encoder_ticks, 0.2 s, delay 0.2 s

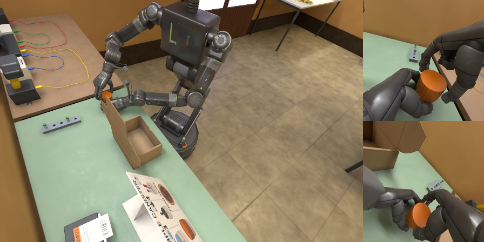R joints 35 43 -43 115 29 -79 47, 477 -203 881, 1 2 -100, 100 3 2, 68, tips 15 5 124, 24 88 125, 6 88 126, -10 39 64, -21 39 59. L joints 36 2 -58 72 38 -29 57, 478 -199 822, -14 -80 -59, -98 17 0, 51, tips 15 -14 124, 24 -80 125, 6 -80 125, -10 -43 56, -22 -41 51. Torso joints 321. Base. Camera 964 510 1648, -60 -27 -76, -55 83 14
2447,2540,1563,3351,2375,1151,2582,68,15,5,124,24,88,125,6,88,126,-10,39,64,-21,39,59,2458,2072,1390,2870,2481,1716,2700,51,15,-14,124,24,-80,125,6,-80,125,-10,-43,56,-22,-41,51,321,0,0,2048

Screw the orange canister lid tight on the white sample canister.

2562,2648,1467,3222,2855,1400,1935,67,15,5,124,24,88,125,6,88,126,-10,40,65,-21,40,59,2459,2073,1391,2874,2480,1713,2701,36,17,-40,119,23,-66,123,5,-67,122,-11,-42,56,-22,-41,51,319,0,0,2048
